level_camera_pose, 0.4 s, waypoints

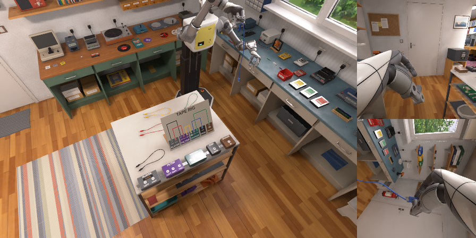R 350 590 1127, 30 62 -73, 94 -5 35, 0, tips 18 41 122, 19 60 123, 7 49 68, -11 47 60. L 669 1161 1503, -34 71 -62, -57 37 73, 14, tips 16 -29 122, 18 -72 124, 7 -47 80, -11 -44 71. Base. Camera 1408, -1 79 61, 100 2 0
R588647532530562427594495535000t500500500i500500500m500500500r500500500 L667790626466571438443537573014t500500500i500500500m500500500r500500500 B500500500

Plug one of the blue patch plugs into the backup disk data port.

R587647531530562427594495535000t497511495i502489494 L667790626466571438443537573015m500499501 B579574409
